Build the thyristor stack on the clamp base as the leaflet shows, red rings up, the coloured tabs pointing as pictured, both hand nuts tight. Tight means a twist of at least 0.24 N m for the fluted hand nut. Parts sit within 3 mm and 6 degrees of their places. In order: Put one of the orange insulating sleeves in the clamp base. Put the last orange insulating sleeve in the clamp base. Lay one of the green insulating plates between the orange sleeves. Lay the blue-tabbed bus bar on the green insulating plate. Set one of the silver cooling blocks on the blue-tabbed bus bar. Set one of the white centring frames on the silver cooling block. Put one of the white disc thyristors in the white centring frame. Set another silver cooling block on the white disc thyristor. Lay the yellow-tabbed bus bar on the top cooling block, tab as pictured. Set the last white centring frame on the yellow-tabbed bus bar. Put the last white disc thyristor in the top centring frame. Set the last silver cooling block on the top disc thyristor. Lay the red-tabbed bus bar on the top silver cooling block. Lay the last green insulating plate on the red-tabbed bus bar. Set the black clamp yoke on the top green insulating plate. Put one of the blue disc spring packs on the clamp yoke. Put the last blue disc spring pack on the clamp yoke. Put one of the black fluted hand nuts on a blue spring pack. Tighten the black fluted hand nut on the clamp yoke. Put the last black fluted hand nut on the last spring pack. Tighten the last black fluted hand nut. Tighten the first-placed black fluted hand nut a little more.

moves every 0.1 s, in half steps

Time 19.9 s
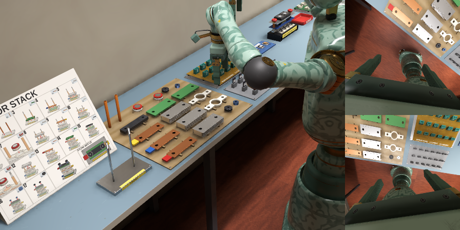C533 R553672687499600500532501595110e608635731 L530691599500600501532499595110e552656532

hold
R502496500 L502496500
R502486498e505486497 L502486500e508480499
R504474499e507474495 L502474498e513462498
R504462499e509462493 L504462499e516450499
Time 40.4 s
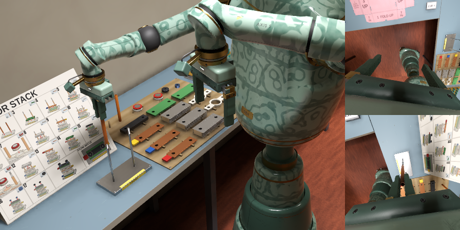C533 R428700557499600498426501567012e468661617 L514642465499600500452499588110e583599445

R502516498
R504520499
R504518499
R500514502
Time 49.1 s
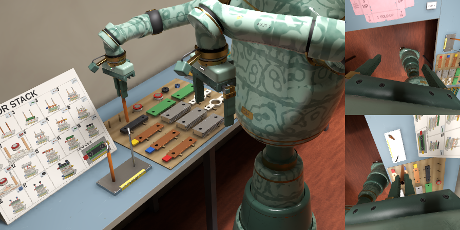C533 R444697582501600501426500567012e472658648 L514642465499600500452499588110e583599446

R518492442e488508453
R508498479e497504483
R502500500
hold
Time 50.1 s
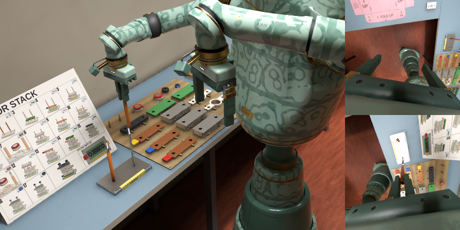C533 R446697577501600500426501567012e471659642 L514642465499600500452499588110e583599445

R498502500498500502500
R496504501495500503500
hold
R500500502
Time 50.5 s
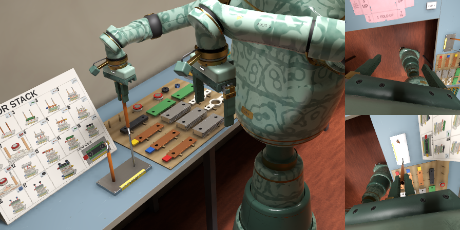C533 R445697577500600498426501567012e471660643 L514642465499600500452499588110e583599445

R502504500
R502510500
R502514500
R500512500
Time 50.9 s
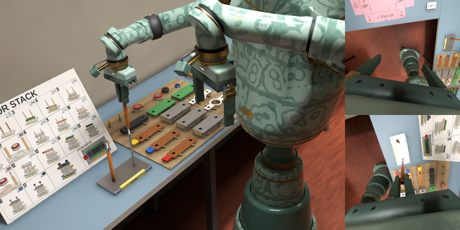C533 R445699577500600499426501567012e472661643 L514642465499600500452499588110e583599445

R500506500
hold
hold
hold
R502508500
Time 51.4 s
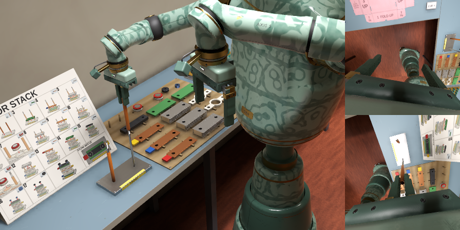C533 R445700577500600498426501567012e472661643 L514642465499600500452499588110e583599445

R502516498
R505520497
R502520498
R500514502498498500500
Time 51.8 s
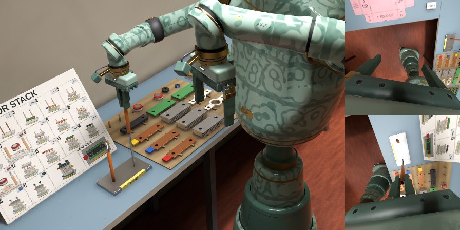C533 R445704576500600499426500567012e473664643 L514642465499600500452499588110e583599445

R495508505
R500506502
R505506497
R505508497
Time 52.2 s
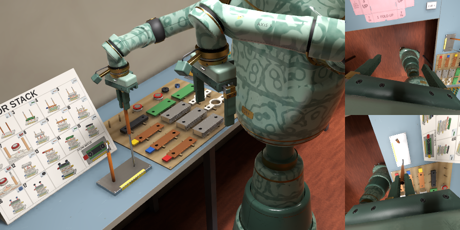C533 R445705577499600498425501566012e473664643 L514642465499600500452499588110e583599445

R500510500
hold
R500510502
hold
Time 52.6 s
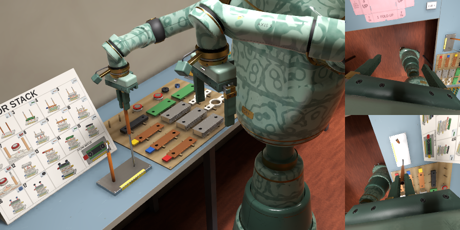C533 R445705577499600498425501566012e473664643 L514642465499600500452499588110e583599445

hold
R497504504
R497500506
R502500500
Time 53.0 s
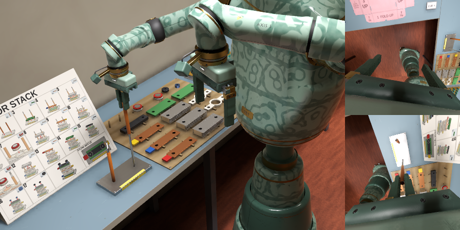C533 R445705577500600498425502566012e473664643 L514642465499600500452499588110e583599445

R507502495
R502502498
R497502504
R497504504
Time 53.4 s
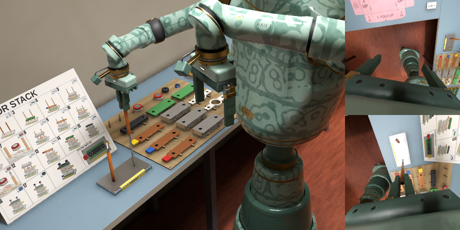C533 R445706577500600498425501566012e473664643 L514642465499600500452499588110e583599445

R502504500
hold
hold
hold
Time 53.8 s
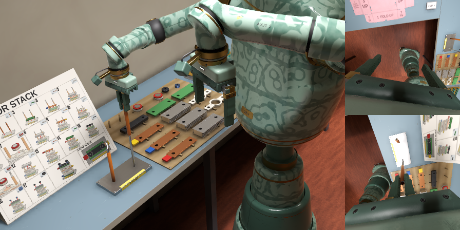C533 R445706577500600498425501566012e474665643 L514642465499600500452499588110e583599445

R502540500e513530496
R502580500e524554492
R502604500e530564491
R500610500
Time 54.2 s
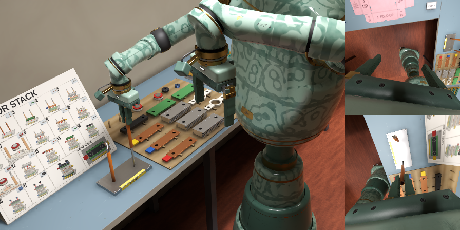C533 R445723577500600498425501566012e477674642 L514642465499600500452499588110e583599445

R502610500
R502602500
R502574500
R500546500
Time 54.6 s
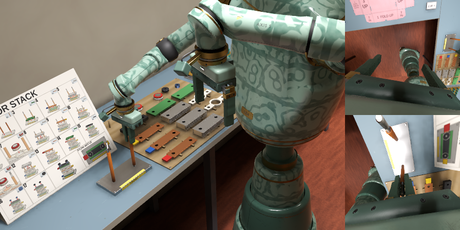C533 R445741577500600498425501567012e483683640 L514642465499600500452499588110e583599445

R502520500
hold
hold
hold
Re509512493
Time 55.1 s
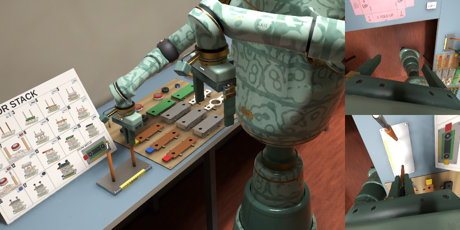C533 R445743577500600498425501567012e484684639 L514642465499600500452499588110e583599445

R502502498e520526487
Re528536480
R500502498e532540477
Re533540473
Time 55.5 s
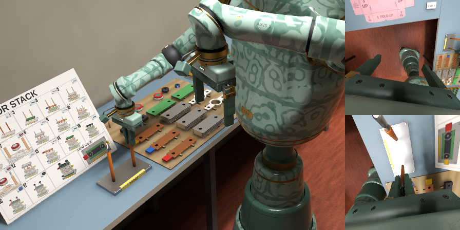C533 R445743577500600498425501567012e489690636 L514642465499600500452499588110e583599445

Re526528478
hold
hold
hold
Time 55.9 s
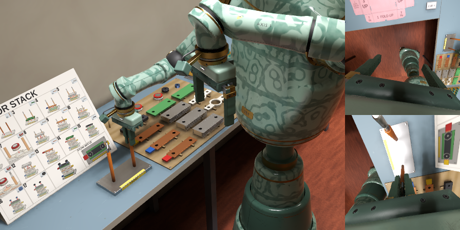C533 R445743577500600498426501567012e492693633 L514642465499600500452499588110e583599445

R502502498500500500523
hold
hold
hold
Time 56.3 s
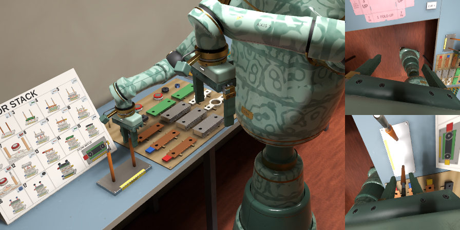C533 R445743577500600499426501567035e492694633 L514642465499600500452499588110e583599445

R503496509500500500525
R517490533
R530490564500500500512
R538504600
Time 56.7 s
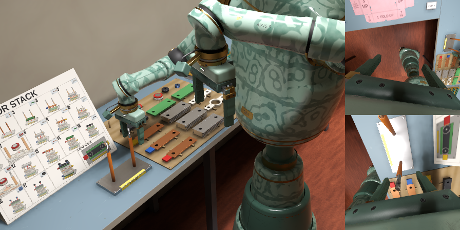C533 R448742583500600499426501567072e494693641 L514642465499600501452499588110e583599445

R538520622e552488610
R532528633e558480611
R529528637e559470606
R528528635e556460597
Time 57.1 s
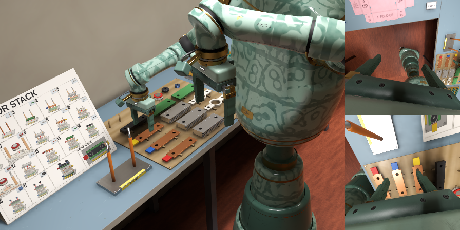C533 R456747610499600498426501567072e506689664 L514642465499600501452499588110e583599445

R526528634e556454587
R525528636e558452575
R526526634e558454563
R528528635502500498500e558460553
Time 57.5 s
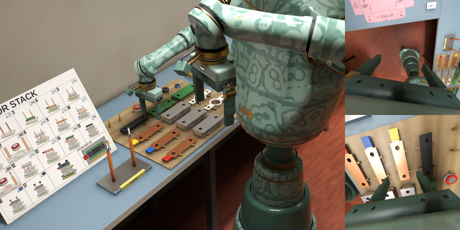C533 R461753639499600498426501567072e519679680 L514642465499600501452499588110e583599445

R528528635e556468540
R526528634e554478530
R525526628e548486518
R522522605502500500500
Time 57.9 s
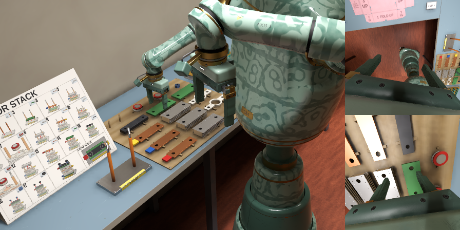C533 R467758667500600499426501567072e530674687 L514642465499600500452499588110e583599445

R516516574
R510510538
hold
hold
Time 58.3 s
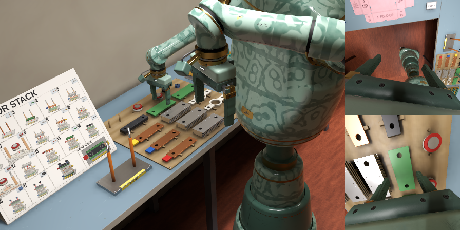C533 R469761677500600499426500567072e533673687 L514642465499600500452499588110e583599445

hold
R499520504
R499540508502500500497
R499542508
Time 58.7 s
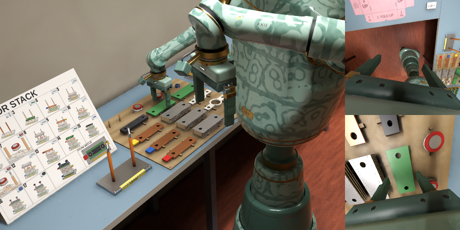C533 R469765678500600500426500567069e532676686 L514642465499600500452499588110e583599445

R500530502500500500500
R502514500
R502504498500500500460
R502500500500500500460
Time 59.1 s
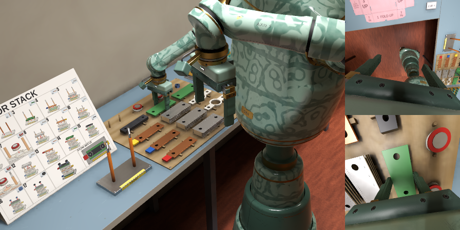C533 R469769678500600500426500567057e532678684 L514642465499600500452499588110e583599445

R500500500500500500490
R500500500500500500490
R499496496500500500490
R494472475
R486446449
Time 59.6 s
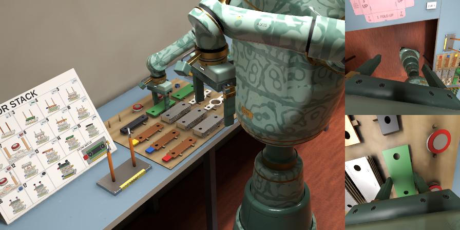C533 R469767676500600500426500567055e531677685 L514642465499600500452499588110e583599445

R477434419
R475436400
R472440392
R470440389e444496486
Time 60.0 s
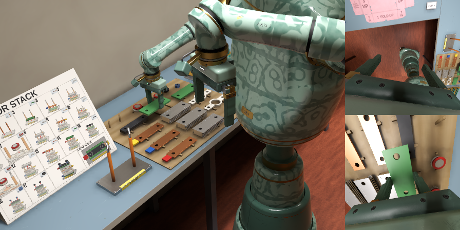C533 R463754657500600501425499567055e524673686 L514642465499600500452499588110e583599445

R468438389e439500479
R470438389e434502472
R470438391e431508462
R470438391e433516452
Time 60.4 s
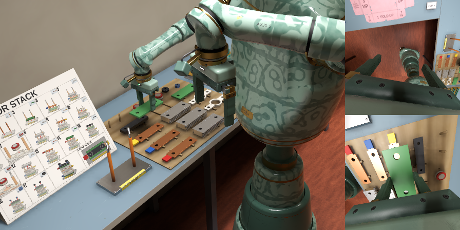C533 R456741634500600501425500567055e510673680 L514642465499600500452499588110e583599445

R470438391
R470440389
R468438389
R468440391
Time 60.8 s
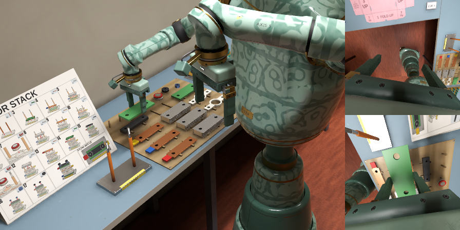C533 R450728611500600500425500566055e496677666 L514642465499600500452499588110e583599445

R469446387
R469458385
R466478380500500502500e451514384
R466498380e466520378
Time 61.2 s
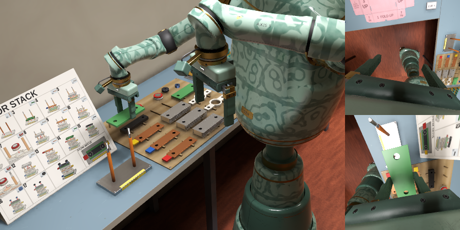C533 R442720586501600500425500566055e482679645 L514642465499600500452499588110e583599445

R472512392
R478516413
R488512453
hold
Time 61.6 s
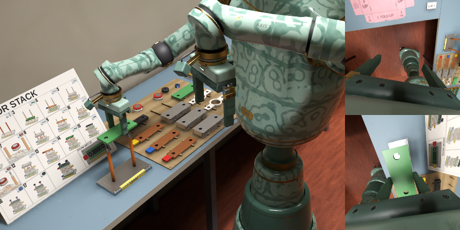C533 R438723568501600501425500566055e479681626 L514642465499600500452499588110e583599445

R500500500
hold
R502504500
R500526502
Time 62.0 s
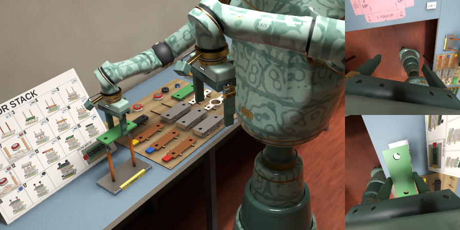C533 R438723568500600500425500566055e479681626 L514642465499600500452499588110e583599445

R500550502
R500560502
R502560502
R502568500
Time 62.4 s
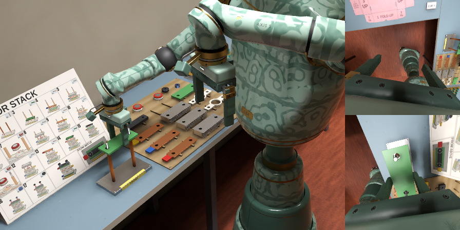C533 R437735568501600500425500566055e482686625 L514642465499600500452499588110e583599445

R500576500498500502500
R500586500
R500592500
R502594502
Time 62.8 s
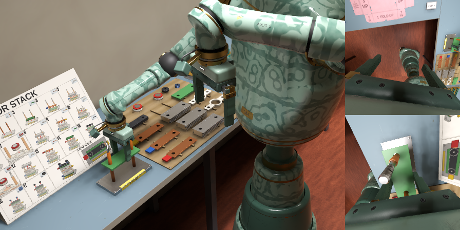C533 R437753568501600500425501566055e486690621 L514642465499600500452499588110e583599445

R502590502
R500568500
R500542500
R500518500
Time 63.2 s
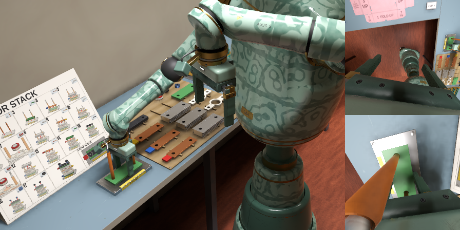C533 R437768568500600499425501566055e488692616 L514642465499600500452499588110e583599445

hold
R500500500500500502500
hold
hold
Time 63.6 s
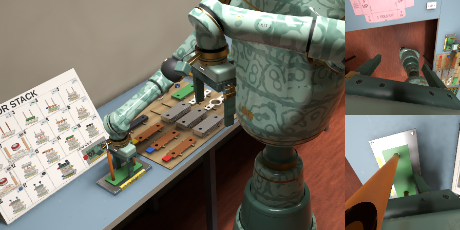C533 R438769568500600500425500566055e488692615 L514642465499600500452499588110e583599445

R500500500500500500515
hold
hold
hold
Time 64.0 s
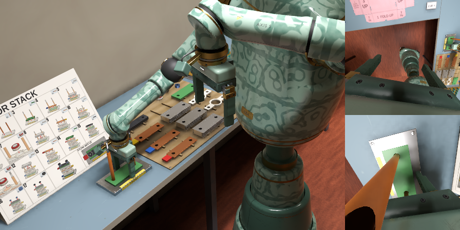C533 R437769568500600500425500566070e488692615 L514642465499600500452499588110e583599445

R502492502
R502458500
R500418500
R503392505
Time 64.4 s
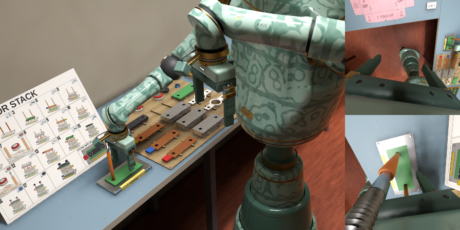C533 R437757568500600499425500566070e488691619 L514642465499600500452499588110e583599445

R510384512
R531402542
R554428574500500498497
R572470598
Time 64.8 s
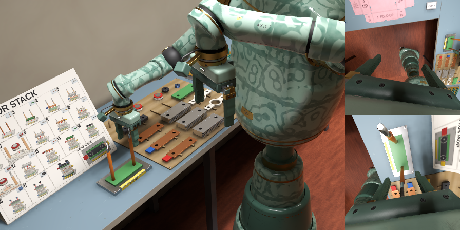C533 R445739579499600499425500566067e488690635 L514642465499600501452499588110e583599445

R581506607500500498497
R579540605e562498612
R576560600501500496496e570496597
R574570598e570490587
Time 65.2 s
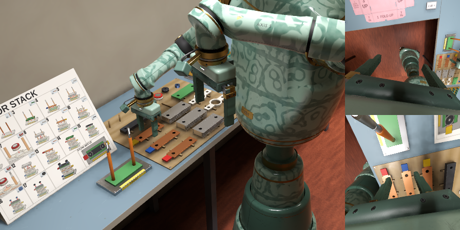C533 R462748600500600499425500567060e500689658 L514642465499600501452499588110e583599445

R571570595500500498497e567482581
R561562582
R548550565
R528528537
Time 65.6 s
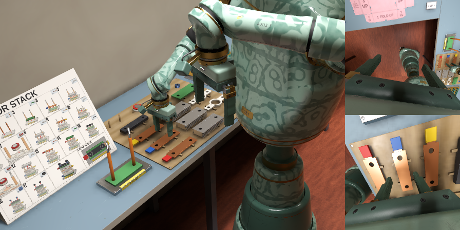C533 R474761616500600499425500567057e513685672 L514642465499600500452499588110e583599445

R510508512
hold
R500500500
R500502500
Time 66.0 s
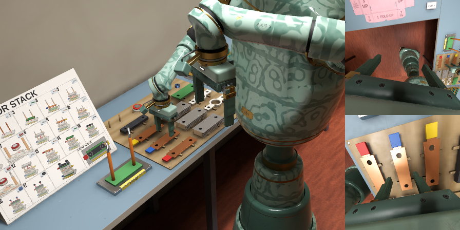C533 R474761616500600499425500567057e514684673 L514642465499600500452499588110e583599445

R501520504
R501538506502500500496
R501540506
R502530502
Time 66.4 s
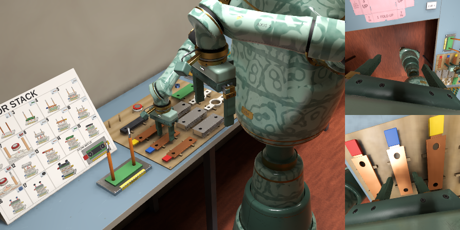C533 R474768618500600500425500567053e515687672 L514642465499600500452499588110e583599445

R502516500
R500504500500500500460
R500498500500500500460
R500498500500500500490
R500498500500500500490
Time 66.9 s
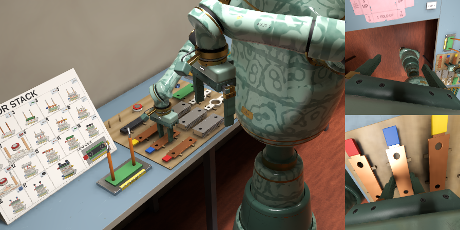C533 R474770617500600500425500567040e515688671 L514642465499600500452499588110e583599445

R498492500500500500490
R493460493
R488422486
R484394475
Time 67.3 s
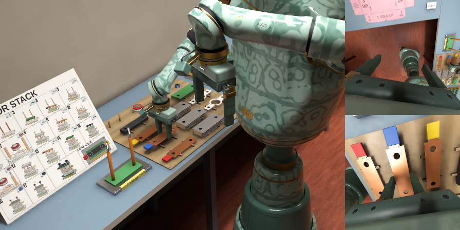C533 R473761616500600500425500567040e513685672 L514642465499600500452499588110e583599445

R479382470e459466505
R476378465
R476378465
R474380465
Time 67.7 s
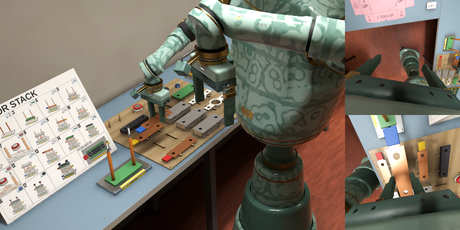C533 R468737609500600500425500566040e503677673 L514642465499600500452499588110e583599445

R470384460
R459404442
R444430423
R432472409500500502500e442528399
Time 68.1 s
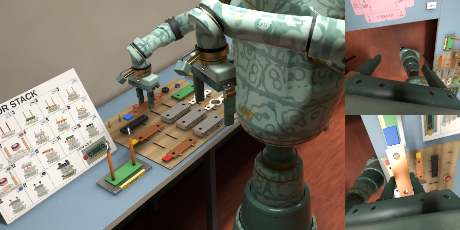C533 R459717598501600501425500566040e489673663 L514642465499600500452499588110e583599445

R428504400e459540387
R430524401e470540381
R431528403
R442526415
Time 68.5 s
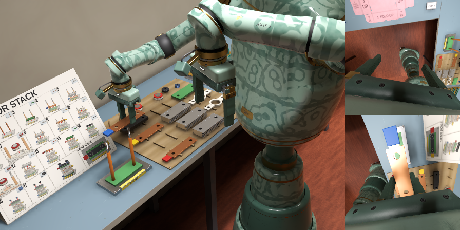C533 R444720577501600501425500566040e480680638 L514642465499600500452499588110e583599445

R455520433
R474512463
hold
hold
